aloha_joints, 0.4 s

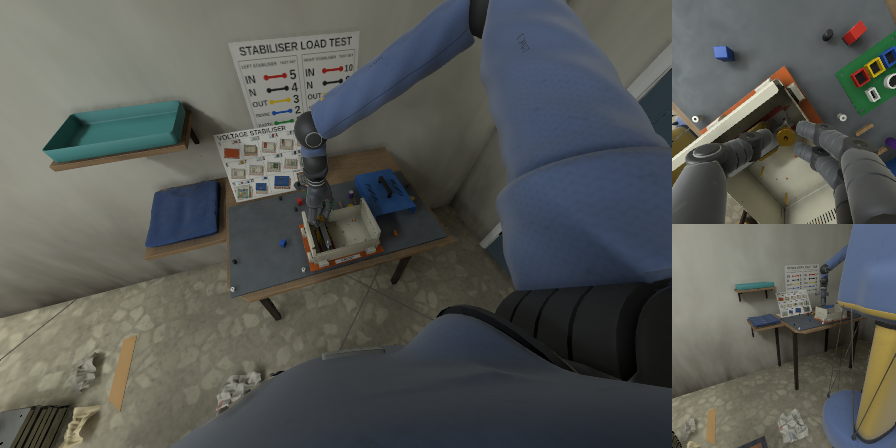R joints 108 27 -130 115 -55 2 -147, 662 -128 900, 0 0 -100, 77 -64 0, 29, tips 0 -26 176, 15 25 178, -15 25 178. Torso joints 764. Base. Head -17 53. Camera 129 -27 1571, 58 -18 -80, -30 -96 0
[1.885, 0.469, -2.272, 2.009, -0.964, 0.031, -2.565, 0.19, 0.000, -0.026, 0.176, 0.015, 0.025, 0.178, -0.015, 0.025, 0.178, 0.764, 0.000, 0.000, 0.000, -0.300, 0.918]

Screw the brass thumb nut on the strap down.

[1.910, 0.453, -2.312, 2.013, -0.925, 0.040, -2.988, 0.19, 0.000, -0.027, 0.177, 0.015, 0.026, 0.178, -0.015, 0.025, 0.178, 0.763, 0.000, 0.000, 0.000, -0.300, 0.918]
